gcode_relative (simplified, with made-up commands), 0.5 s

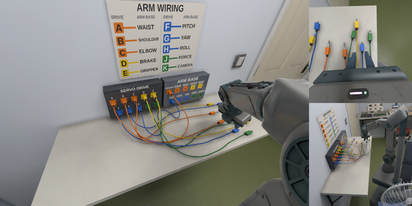R 444 -159 64, 26 -43 -87, -86 -52 0, 26. Base. Head 6 36. Camera 11 159 464, 81 9 -58, 11 -99 0

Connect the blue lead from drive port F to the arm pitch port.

G91 G1 X4.2 Y-13.1 Z-15.2 A0.0 B-0.1 C-1.0 S25.7
